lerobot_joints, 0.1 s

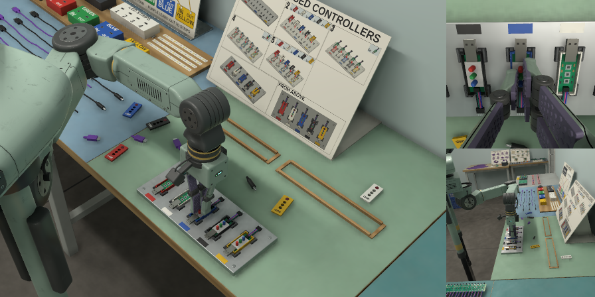R joints -20 89 82 134 82 96 90, 450 -246 38, -4 2 -100, 42 91 0, 5. Torso joints 605. Base. Camera -309 -611 1006, 66 28 -69, 39 -92 0
{"j1.pos": -19.7, "j2.pos": 89.3, "j3.pos": 82.3, "j4.pos": 134.0, "j5.pos": 82.4, "j6.pos": 96.1, "j7.pos": 89.8, "grip.pos": 4, "t1.pos": 604.6, "forward.pos": 0.0, "left.pos": 0.0, "turn_left.pos": 0.0}

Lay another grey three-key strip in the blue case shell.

{"j1.pos": -20.2, "j2.pos": 89.6, "j3.pos": 82.4, "j4.pos": 136.0, "j5.pos": 84.5, "j6.pos": 95.3, "j7.pos": 88.5, "grip.pos": 0, "t1.pos": 604.6, "forward.pos": 0.2, "left.pos": 0.0, "turn_left.pos": 0.0}
